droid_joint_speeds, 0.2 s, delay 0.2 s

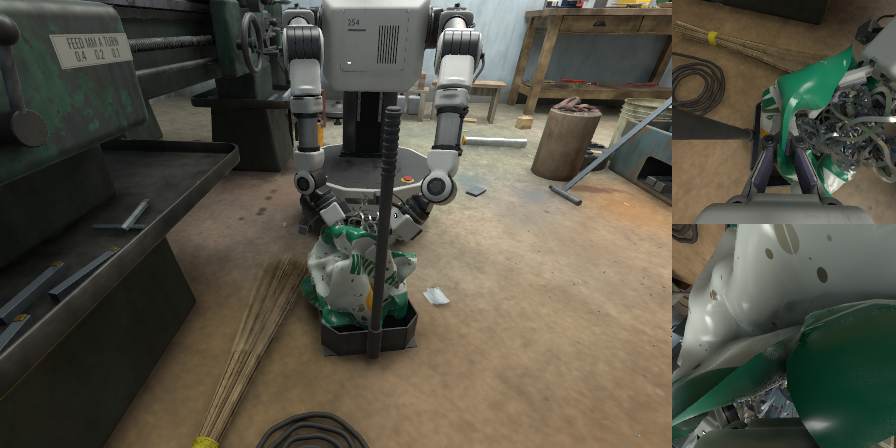R joints 88 -13 81 125 -38 149, 579 -18 223, 33 59 -74, -90 -4 -43, 91. L joints 87 -9 56 75 -40 47, 656 19 267, 14 -66 -74, -98 -21 0, 1. Torso joints 222. Camera 1303 -1 733, -85 -8 -52, -10 100 0

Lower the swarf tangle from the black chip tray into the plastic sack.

[-0.15, 0.04, -0.24, -0.03, 0.13, 0.07, 0.15, 0.00, 0.00, 0.00, 0.00, 0.00, 0.00, 1.00, 0.000]
